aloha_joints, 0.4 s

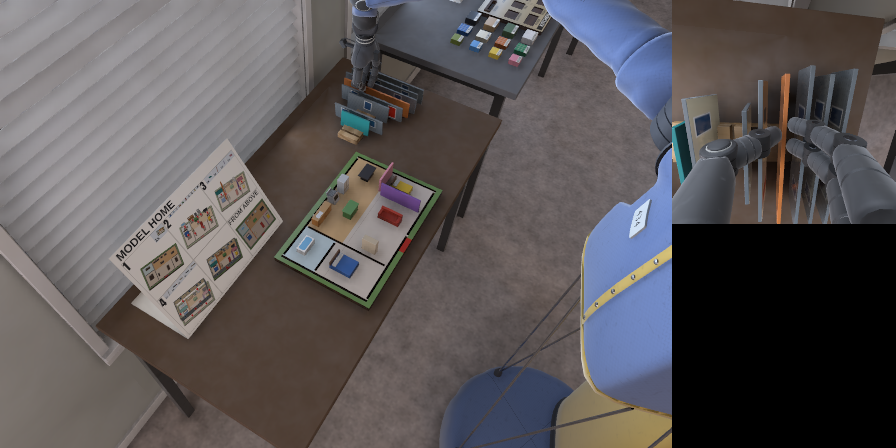R joints 94 57 -126 61 -64 13 -156, 789 -784 79, -3 -8 -100, -28 -96 8, 6, tips 0 -14 176, 15 14 177, -15 14 178. Torso joints 808. Base. Camera 526 592 1285, 14 -55 -82, -97 -26 1
[1.649, 0.990, -2.196, 1.065, -1.120, 0.219, -2.729, 0.04, 0.000, -0.014, 0.176, 0.015, 0.014, 0.177, -0.015, 0.014, 0.178, 0.808, 0.000, 0.000, 0.000]

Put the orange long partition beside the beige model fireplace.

[1.636, 0.986, -2.195, 1.057, -1.110, 0.221, -2.728, 0.06, 0.000, -0.016, 0.176, 0.015, 0.015, 0.178, -0.015, 0.015, 0.178, 0.808, 0.000, 0.000, 0.000]
